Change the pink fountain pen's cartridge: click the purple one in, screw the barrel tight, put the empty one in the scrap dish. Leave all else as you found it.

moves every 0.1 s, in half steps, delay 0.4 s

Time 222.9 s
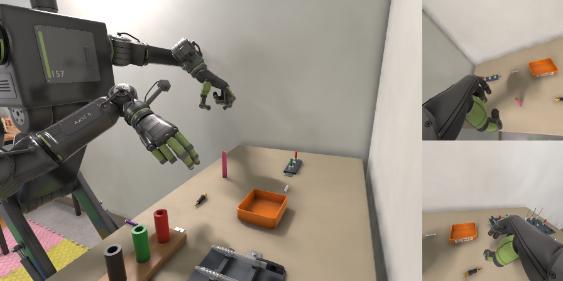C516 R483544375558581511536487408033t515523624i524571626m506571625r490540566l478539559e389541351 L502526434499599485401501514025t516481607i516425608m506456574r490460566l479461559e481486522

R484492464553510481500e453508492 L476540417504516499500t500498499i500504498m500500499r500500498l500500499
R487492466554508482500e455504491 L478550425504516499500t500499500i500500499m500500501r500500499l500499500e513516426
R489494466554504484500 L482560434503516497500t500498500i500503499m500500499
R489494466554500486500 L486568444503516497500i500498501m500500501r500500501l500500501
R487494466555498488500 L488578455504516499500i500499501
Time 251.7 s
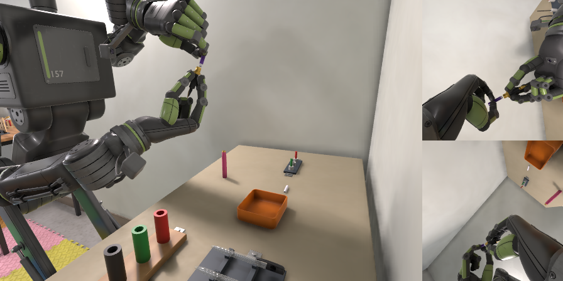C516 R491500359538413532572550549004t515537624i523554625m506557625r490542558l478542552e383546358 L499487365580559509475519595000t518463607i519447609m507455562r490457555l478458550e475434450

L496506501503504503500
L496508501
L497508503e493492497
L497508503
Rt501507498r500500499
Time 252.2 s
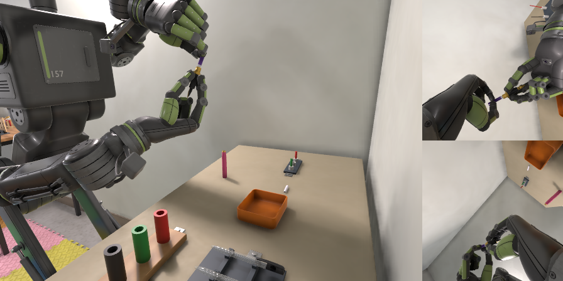C516 R491500359538413532572550549004t515537624i523554625m506557625r490542558l478542552e383546358 L498488364578563509478514597000t518463606i519447609m507455562r490457555l478458550e475434452

Rt501508498i500496499m500494498r500501499l500500499 Lt502486492i504515489m500500501
Rt501509498i499496499 Lt502483490i504517486
Rr500501499 Lt503481488i505519484
Lt503477484i505522480
Rm500493497 L496504501t504475482i506524478
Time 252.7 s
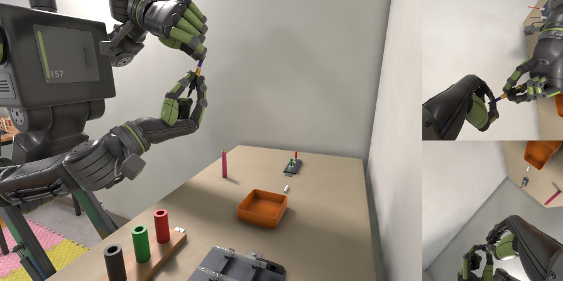C516 R491500359538413532572550549003t515537624i524554625m506557625r490542557l478542552e383546358 L498489364578562509478513597000t517463606i519447609m507455562r490457555l478458550e475433451

L496506501
L496508501
L496508501t505476483
L496508501
L494508501
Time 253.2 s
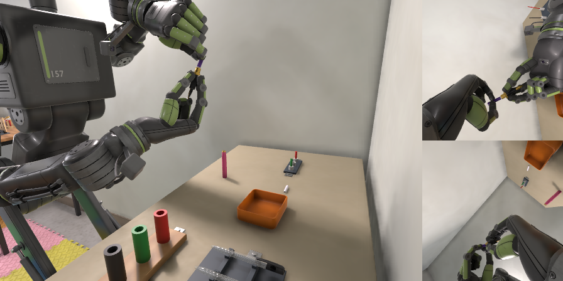C516 R491500359538413532572550549003t515538624i523554625m506557626r490543556l478542551e383546358 L498489364578562509478514597000t517462606i519447609m507455563r490457555l478458550e475433451

L494508501
hold
hold
L496506501
L498504500
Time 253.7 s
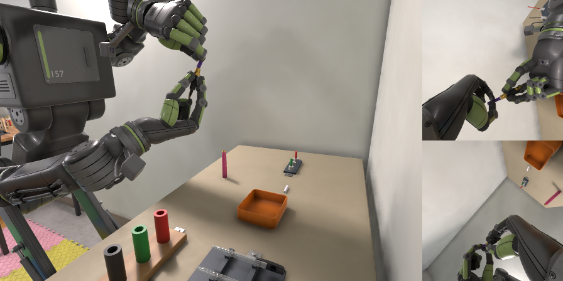C516 R491500359538413532572550549003t515538624i523554625m506557626r490543556l478542551e383546358 L498490364578562509478514597000t516462606i519447609m507455563r490457555l478458550e475434451

hold
L498502502
hold
L498504502
hold
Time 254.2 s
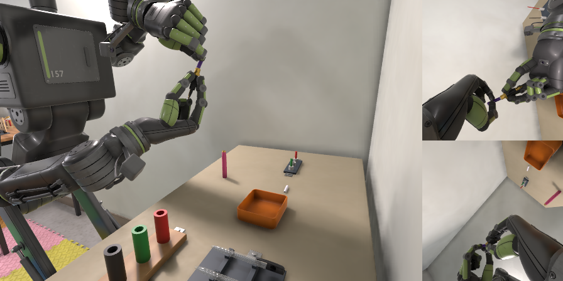C516 R491500359538413532572550549003t515538625i523554625m506557626r490543556l478542551e383546358 L498489364578562509478514597000t516462606i519447609m507455563r490457555l478458550e475434451

hold
L497504503497498497500
L495504503494496493500
L494506501492494491500
L494506501492494491500
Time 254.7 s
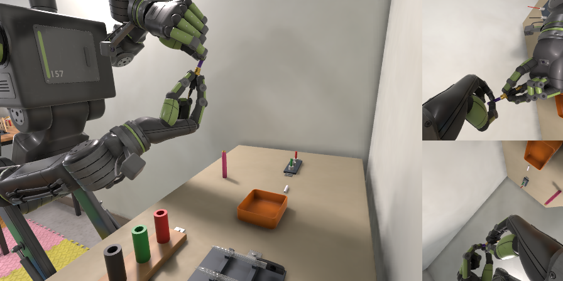C516 R491500359538413532572550549003t515537625i523554625m506557626r490543556l478542551e383546358 L498489364578562509478514597000t516462606i519447609m507455563r490457555l478458550e475434451

L495506503494494491500
L495504503494496491500e500508492
hold
L498504502498498498500
hold
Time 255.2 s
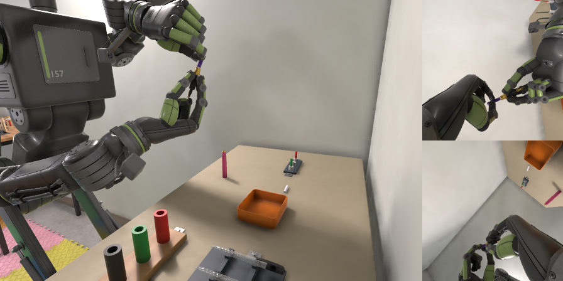C516 R491500359538413532572550549003t515537625i523554625m506557626r490543556l478542551e383546358 L498489364582557509475521594000t516462606i519447609m507455563r490457555l478458550e474434448

hold
L496506501
L496508501
L496510501
hold
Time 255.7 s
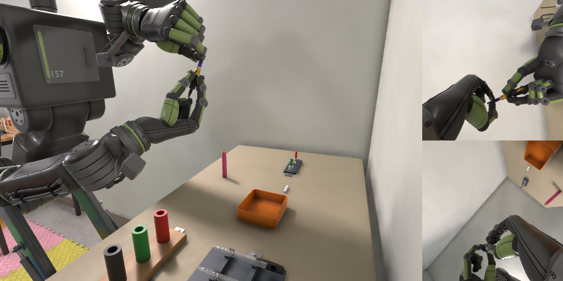C516 R491500359538413532572550549003t515537625i523554625m506557626r490543556l478542551e383546358 L498489364583555509474523594000t516462606i519447609m507455563r490457555l478458550e475436448

L494510501502502500500
hold
hold
hold
L496510501500500502500
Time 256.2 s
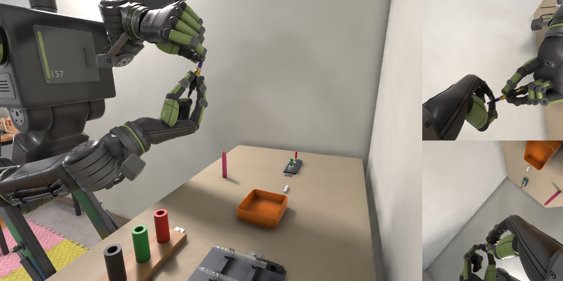C516 R491500359538413532572550548003t515537625i523554625m506557626r490543556l478542551e383546358 L497490364583555509474523594000t515462606i519447609m507455563r490457555l478458550e475436447

Lt508476483
L494512499
L492512500502502502500
Rt500510497i500498499m499494497r500500499 L492514500
hold
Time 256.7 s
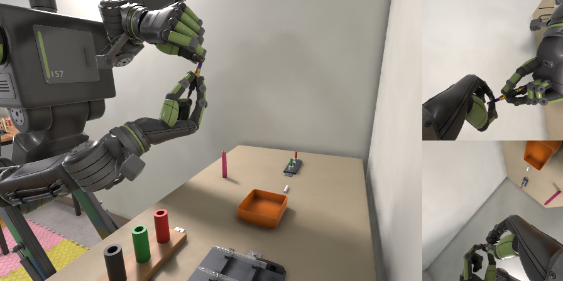C516 R491500359538413532572550548003t515537625i523553625m506557625r490543556l478542551e383546358 L497490364583555510474523594000t515462606i519447609m507455563r490457555l478458550e475436447

hold
hold
L494514501500502502500
L492516500
L492516500503502503500
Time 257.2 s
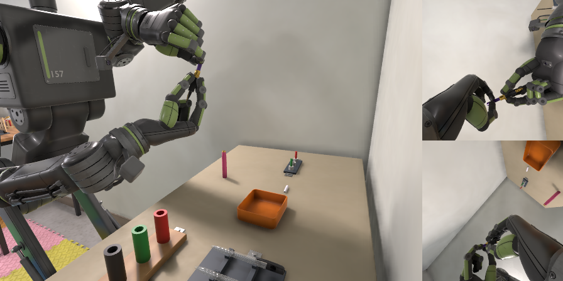C516 R491501359538413532572550548003t515537625i524553625m506557625r490543556l478542551e383547358 L497491364583556510474522594000t515462606i519447609m507455563r490457555l478458550e475437447

L492516500503502503500
L492516500501502504500
L492516500501502504500
L492516500
hold
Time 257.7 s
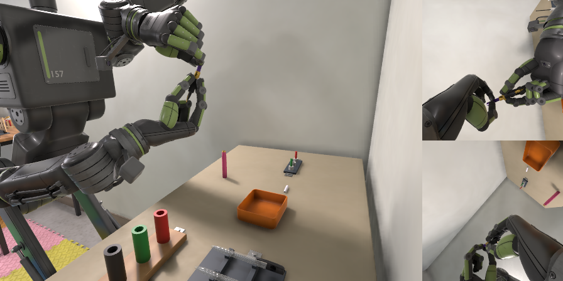C516 R491501358539414532572550548003t515538625i524553625m505557625r490543556l478542551e383547358 L497492363582557510475521594000t515462606i519447609m507455563r490457555l478458550e475437447

hold
hold
Rt500515494i499496498m500491497
Rt500519492i498494498m500490496
Rm500489496
hold
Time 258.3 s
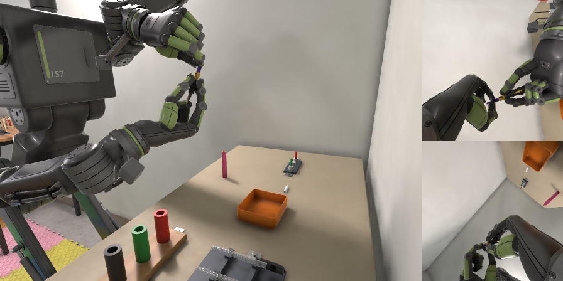C516 R491501358539414532572550548003t515538625i524553625m505557625r490543556l478542551e382547358 L497492363581558509475521594000t515462606i519447609m507455563r490457555l478458550e475437447

hold
L490516500502502500500
Rt499515494 L490518500504502499500
L487518499504502499500
L487520499504502499500
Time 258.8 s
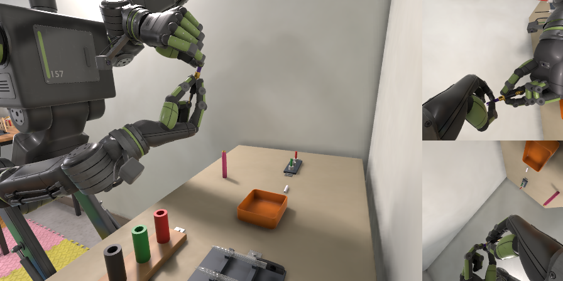C516 R491501358539414532572550548000t516540623i523552625m505558626r490543556l478542551e382547358 L497492363581558509475521594000t515462606i519447609m507455563r490457555l478458550e475437447

L487522499t510476483
Rt501517493i498493497 L487522499502502500500t507476482i506524479
L488520501502502500500
L488520501
hold
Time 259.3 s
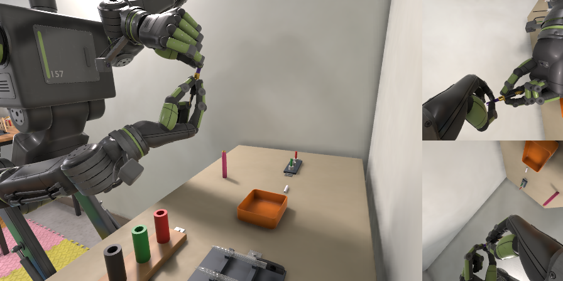C516 R490502358539414532572550548000t516541623i523552625m505558626r490543556l478542551e382547358 L496493363582556510475519595000t515462606i519447609m507455563r490457555l478458550e475438446

hold
hold
L492520502
L492522502
L492522502
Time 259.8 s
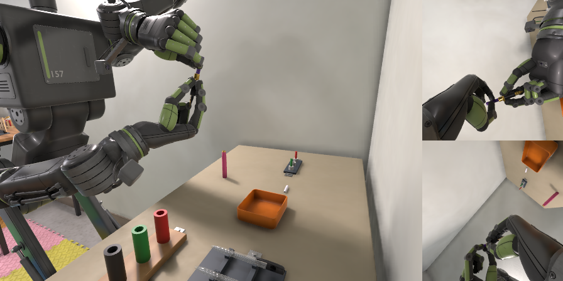C516 R490502358539414532572550548000t516541623i523552625m505559626r490543556l478542551e382547358 L496493363583555510476519595000t513462606i519447609m507455563r490457555l478458550e475438445

hold
hold
L492516502
L495510503
L497506503
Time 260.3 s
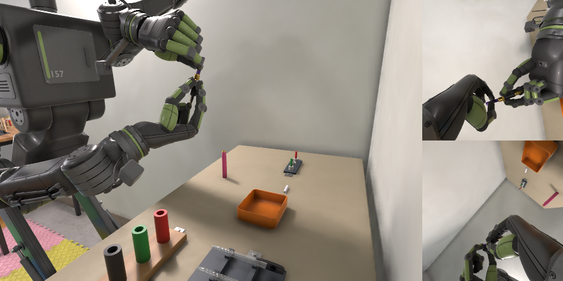C516 R490502358539414532572551548000t516541623i523552625m505559626r490543556l478542551e382547358 L496493363583555510476519595000t513462606i519447609m507455563r490457555l478458550e475438445

L498504502
L499500504
L499498504
hold
hold
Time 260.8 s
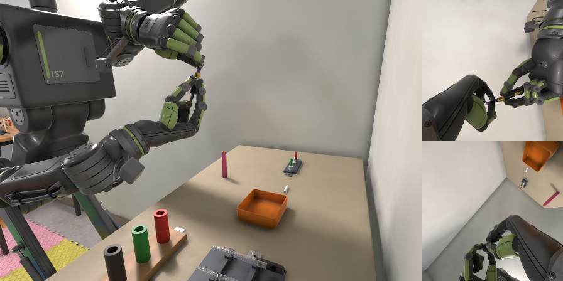C516 R491501359539414532572550548000t516541623i523552625m505559626r490543556l478542551e383547358 L497492363582556510476519595000t513462606i519447609m507455563r490457555l478458550e475437446

hold
L498506502t504487492i503514491
L498504502t500500501i500501500
L499504504t500502500i500498500
L499504504t500504500i499496500
Lt502510500i499488499m500501503r500501502l500501501
Rt500511496i499496498m500491496 L500498502t503513501i498488499m500501507r500502506l501502505
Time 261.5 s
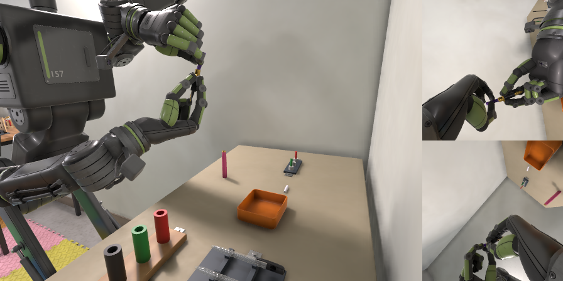C516 R491500359538413532572550548000t516541623i523552625m505559626r490543556l478542551e383546358 L497491363582556510476518595000t513462606i519447609m507455563r490457555l478458550e475437447

L503490503t503505500i499493499m500502507r500501504l500502504
L505482505t503500500m500501507r500503504l501502506e494480511
L508476507m500500505r500501505
L508476509500500498500t501498500l501500504
L504482511503498493500r500499503l500500502
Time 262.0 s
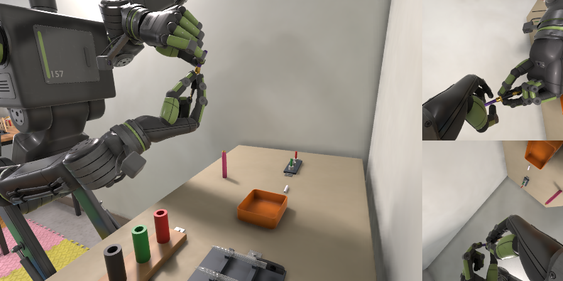C516 R491499359538413532572549549000t516540623i523552625m505559626r490543556l478542551e383546358 L497491363582556510476518595013t515473607i517435608m507456568r490458559l478460553e475437447

L501492514505498487500r500500502
L496500519506500480500l500500501e498498498
L494504520508500478500e506510499
L496504519508498480500e505512497
L497504515505498485500e503508497
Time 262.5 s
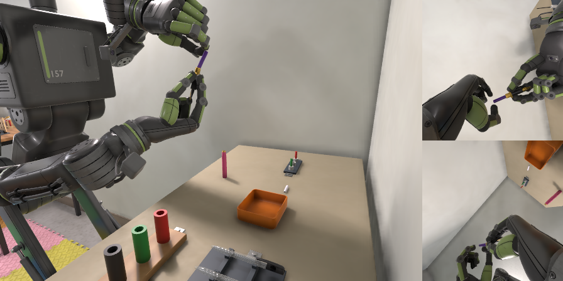C516 R491500359538413532572550549000t516540623i523552624m505559626r490543556l478542551e383546358 L499485365584553511476518595010t517471607i517435608m507456574r490459565l479461559e474433449

L496502511502500491500e502502500
L497502505501500496500
hold
hold
L501500504
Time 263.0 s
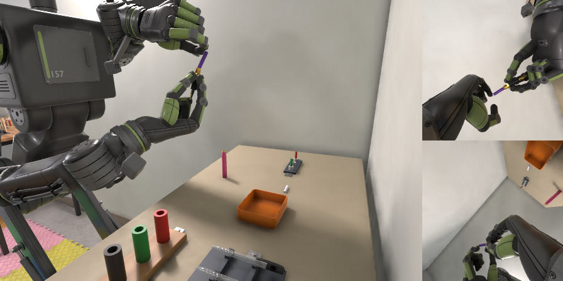C516 R491500359538413532572550549000t516540623i523552624m505559626r490543556l478542551e383546358 L498485369591538514478516596010t517470607i517435608m507456574r490460566l478461560e475436448

L503498505
L508500507
L511504506
L507506505
L500508502
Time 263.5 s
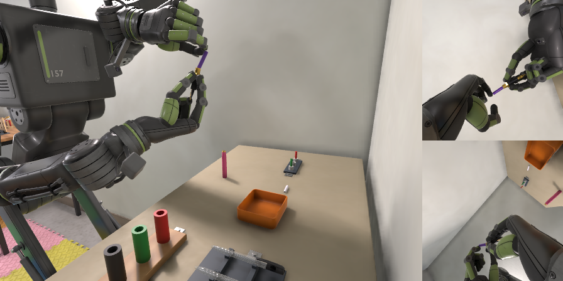C516 R491500359538413532572550549000t516540623i523552624m505559626r490543556l478542551e383546358 L498485369592537515478516596010t517470607i517435608m507456574r490460566l478461560e475436448

L496510501
L496510501
Li500501500
Rt501513495m500490495
Rt501515494i499495498m500489495
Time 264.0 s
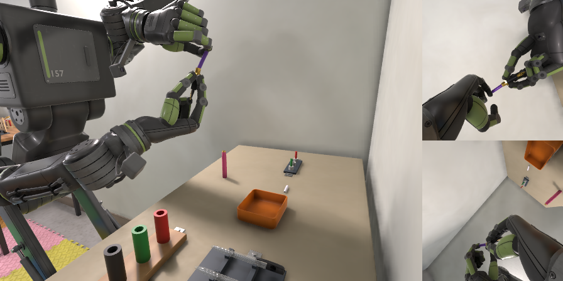C516 R491500359538413532572550549000t516540623i523552624m505559626r490543556l478542551e383546358 L500486370592537515478516596010t517470607i517435608m507456574r490460566l478461560e476437448

Rt501517494i499494498m500488495 Li500501499
Rt501518493
Rm500488494 L494504501502500498500
Rt500516493i498493497 L490504502501500494500
L488504502501498494500
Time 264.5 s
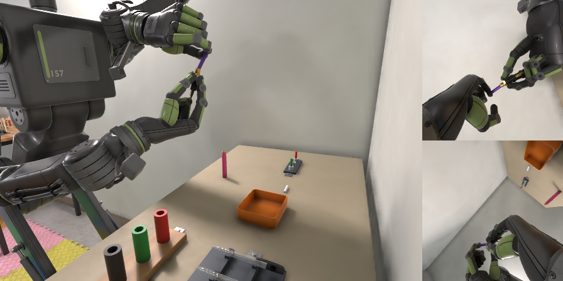C516 R491500359538413532572550549000t516540623i523552624m505558626r490543556l478542551e383546358 L500486370592537515478516596010t517470607i517435608m507456574r490460566l478461560e476437448

L488504502499498494500e499506494
L488504502499500494500i500502499e503512497
L488504502501500494500e505512497
hold
hold
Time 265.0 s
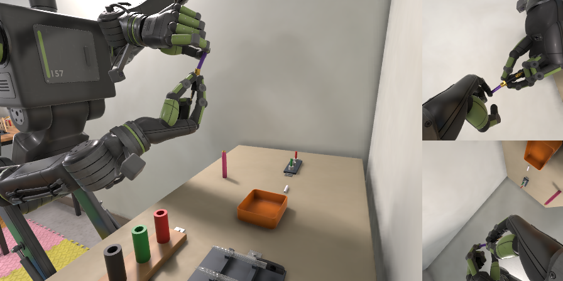C516 R491500359538413532572550548000t517541623i523552625m506558626r490543556l478542551e383546358 L499486370593534516478517596010t517470607i517435608m507456574r490460566l478461560e475437447

hold
L494510501
L494514499
L492518500
L492520500
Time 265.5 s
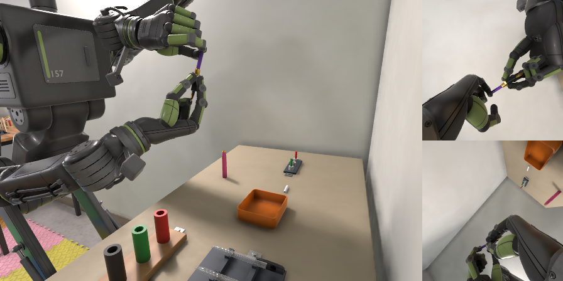C516 R491500359538413532572550548000t517541623i523552625m506558626r490543556l478542551e383546358 L498486370594530516478518596009t517470607i517435608m507456574r490460566l478461560e476440446

L490520500
L490520500
L490520500
hold
hold
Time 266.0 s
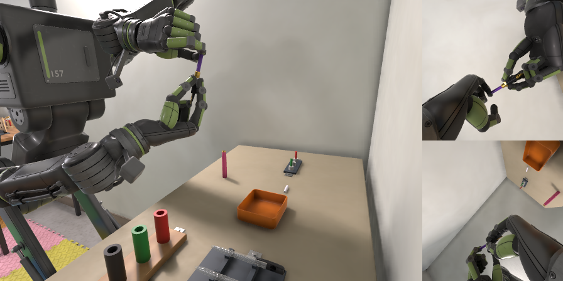C516 R491501359539414532572550548000t517541623i523552625m506559626r490543556l478542551e383546358 L497487370594530516477519596010t517470607i517435608m507456574r490460566l478461560e476441445

Li501503499
Li501503498
L494520501i501504498
L492524500
L492526500
L492528502
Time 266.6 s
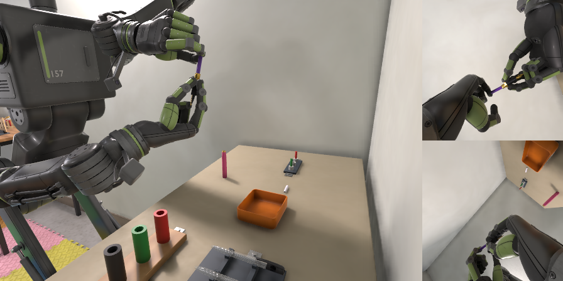C516 R491502358539414532572550548000t517542623i523552625m506559625r490543556l478542551e382546358 L497488369594530516477519595010t517470607i517434608m507456574r490460566l478461560e476442444

L492530502
L492530502
L492528500
hold
R502474508 Li501504499
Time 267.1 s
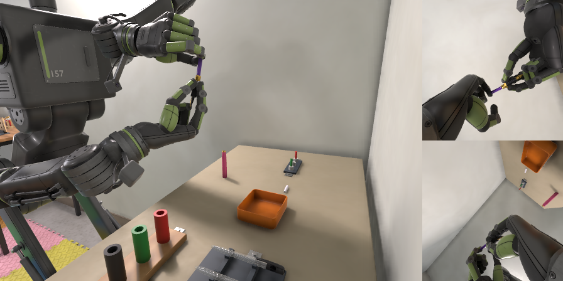C516 R491503358540414532571551548000t517542623i523552625m506559625r490543556l478542551e382547358 L497489369594530516477520595010t517470607i517435608m507456574r490460566l478461560e477443444

L490524502
Li501505498
L492524502
L494526501
hold
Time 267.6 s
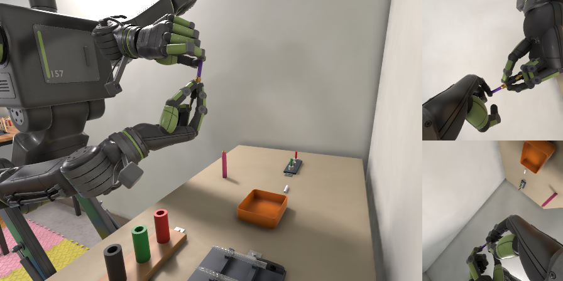C516 R490503358540414532571551548000t517542623i523552625m506560625r490543556l478542551e382547358 L497490369594530516477520595010t517470607i517434608m507456574r490460566l478461560e477444443

L494526501
hold
L492526502
L492526500
L494524499
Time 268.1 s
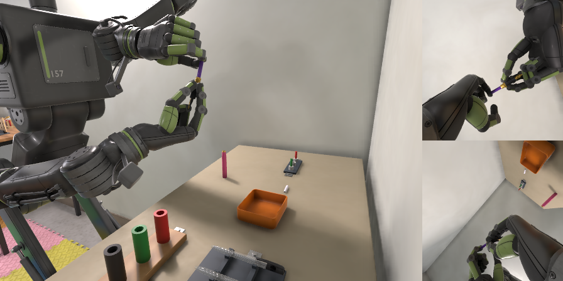C516 R490503358540414532571551548000t517542623i523552625m506560625r490543556l478542551e382547358 L498490369594530516477520595010t517470607i517435608m507456574r490460566l478461560e477444443

hold
Li501505497
hold
hold
L490516502
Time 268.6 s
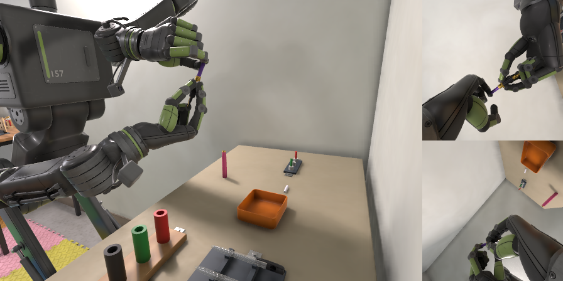C516 R490503358540414532571551548000t517542623i523552625m506560625r490543556l478542551e382547358 L498491369594530516477520595010t517470607i517435608m507456574r490460566l478461560e477444443

L493510504
L495506503
L497502505
L499500504i501504497
L501498504
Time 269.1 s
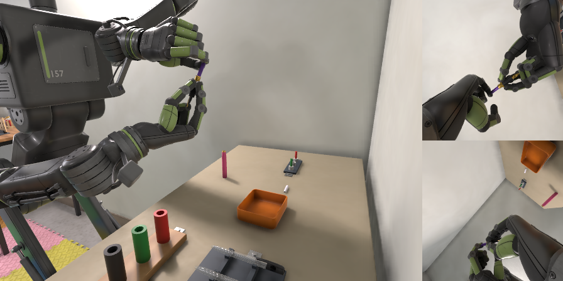C516 R490502358539414533571551548000t517542623i523552625m505560625r490543556l478542551e382547358 L499491370594530516477520595009t517470607i518436608m507456574r490460566l478461560e477444444

L501496504
L501496506i501502499e493482508
Li500501500e495484505
L498502502i500500501
hold
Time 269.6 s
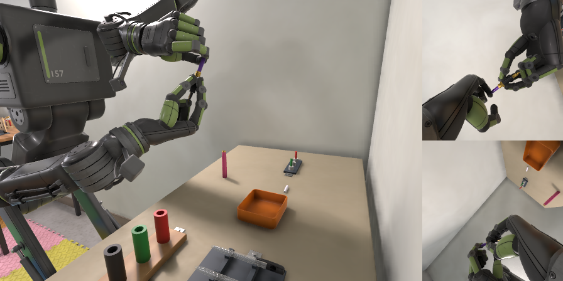C516 R491500359538414533572550548000t517542623i523552625m506559625r490543556l478542551e383546358 L500488370594530516478518596008t517470607i518438606m507456574r490460566l478461560e478442446

L498504502i500499501
hold
L499500504i500499501
L500496502499500504500
L502492498497502515500
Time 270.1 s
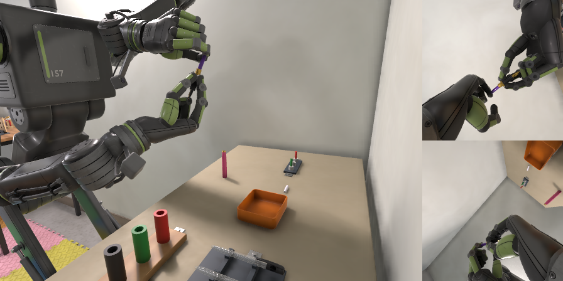C516 R491500359538413532572550548000t517542623i523553625m506559625r490543556l478542551e383546358 L500488370594530516478518596008t517470607i518437607m507456574r490460566l478461560e477441446

Rt499510497i499495498m500491497 L500490492495502526500
L499490488495502532500
Rt499511496 L499492486495504534500i500499500
L498498488494504530500
L494506491494502522500
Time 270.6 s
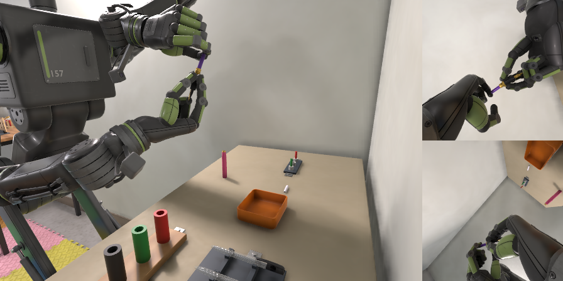C516 R491500359538413532572550549000t517542623i523553625m506559626r490543556l478542551e383546358 L500487369591538515477517596009t517470607i518436608m507456574r490460566l478461560e478441448

L491516494498500511500
L489522494
L489522496500500500500
L491516498
L494510501
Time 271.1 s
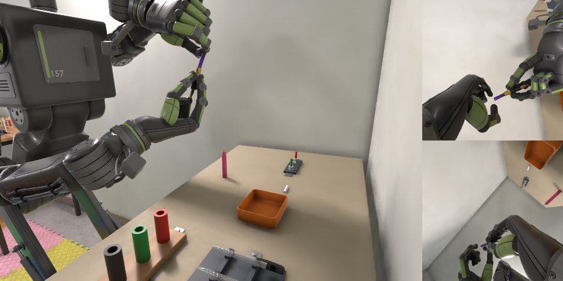C516 R491500359538413532572550549000t517541624i524552625m506559626r490543556l478542551e383546358 L499487366579560511475516596009t517470607i518435608m507456574r490460566l478461560e481442453

hold
hold
hold
Lt500495500i500505500
hold
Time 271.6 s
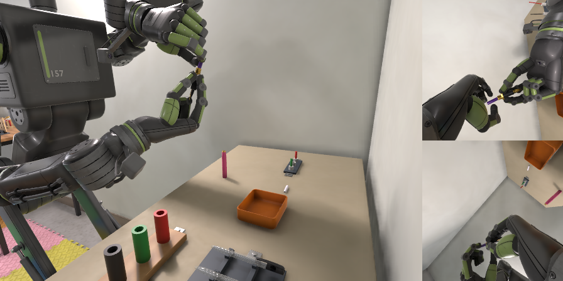C516 R491500359538413532572550549000t517541624i524552625m506559626r490543556l478542551e383546358 L497491365579560511475515596009t517470607i518435608m507456574r490460566l478461560e481444450

Li500505500
Rt500511496i499497499m500490496 Li500505500
Li500505500
Lt500499500i500505500
Lt501498500i501505500
Lt500497500i500500499
Lt500496500i500499500
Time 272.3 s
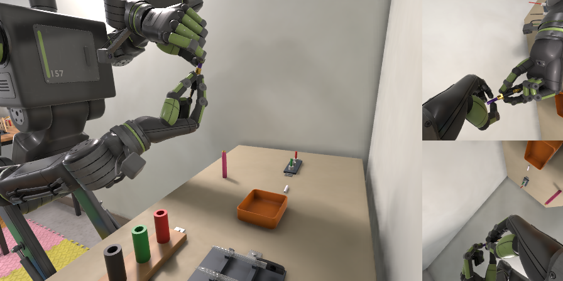C516 R491500359538413532572550549000t517541624i524552625m506559626r490543556l478542551e383546358 L497491365579560511475515596002t517465607i518441608m507456574r490460566l478461560e481444450

Lt500501499i500501499
Lt501500498i501505498l500500499
Lt501498497i501507497m500500497r500500497l501500497
Lt500495497i501507497
Lt500495498m500500497r500500497
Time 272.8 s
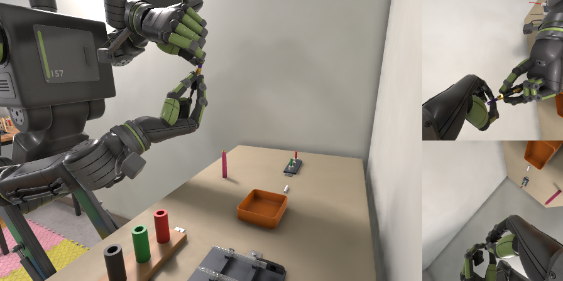C516 R491500359538413532572550549000t518541624i524552625m505559626r490543556l478542551e383546358 L497491365579560511475515596000t517462607i519444608m507456574r490460566l478461560e481444450

Lt500495498i501506497m500500497r500500497l501500498
Lm500500497l501500498
Lm500500497r500500497l500500498
Lm500500497r500500497l500500498
Lm500500497l500500498
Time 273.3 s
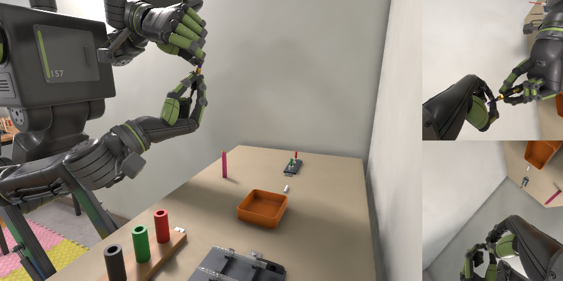C516 R491500359538413532572550549000t518541624i524552625m505559626r490543556l478542551e383546358 L497491364579560511475515596000t518463606i519446608m507456571r490460563l479461557e481444450

Lt501490495i502510494m500500497r499499498l500499498
Lt502484491i504516489m500499498
Rt499513494i499496498m500489495 Lt502483489i504517487m500499498
Rt499515494i498495498 Lt502482489i504519487r500499499l500499499
Rt499511495i499497498m500490495 Lt502484490i504517488
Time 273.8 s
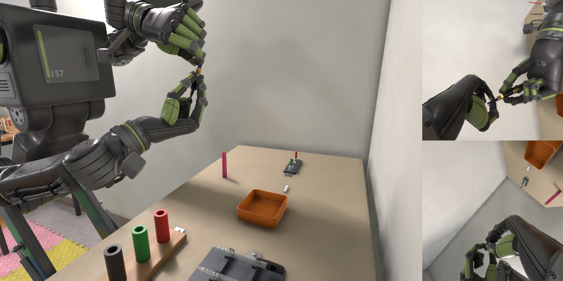C516 R491500359538413532572550549000t518541624i524552625m505559626r490543556l478542551e383546358 L497491364579560511475515596000t518463606i519446608m507456566r491460559l479461553e481444450

Rt499512495i499497499 Lt501487492i503515490m500500499r500499498l500499499
Rt499511496 Lt501490495i502511493l500499499
Rt499514495i499496499m500488495 Lt501489494i503512492r500499499
Rt499516493i498495498m500487494 L501500504t501487493i502514490r500498499
Rt500517493 L501498504t501485491i503516488
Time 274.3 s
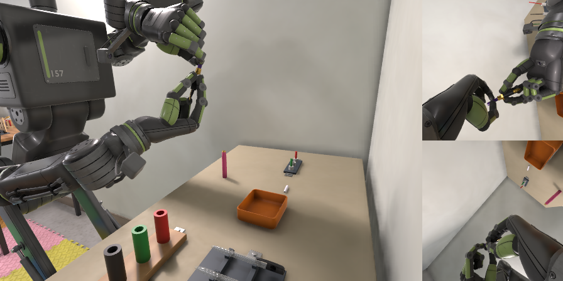C516 R491500359538413532572550549000t518541623i523552624m505559626r490543556l478542551e383546358 L497491364579560511475515596000t518462606i519446608m507455563r490459557l478459552e481444450

Rt499511496i499497499m500489496 L501496504
Rt499512495m500488495 L501496504t502483489i504518486
Rt499514494i499495498m500487494 L501494504t502482489i504519486
Rt499517492i498494497m500487493
L503496503
